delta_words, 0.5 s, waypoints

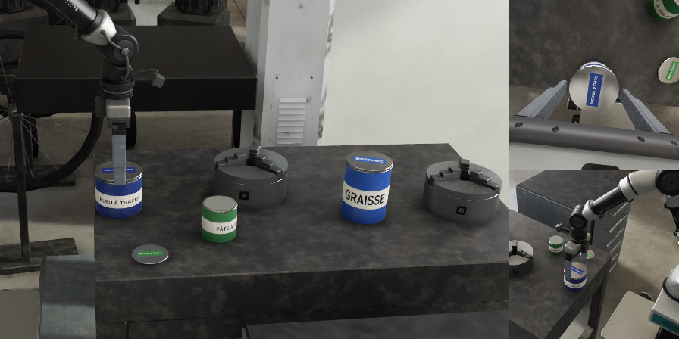R -249 799 1651, 0 100 0, 17 0 -99, 111. Camera 900, 2 43 90, 100 -6 0

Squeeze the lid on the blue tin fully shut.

R up 12
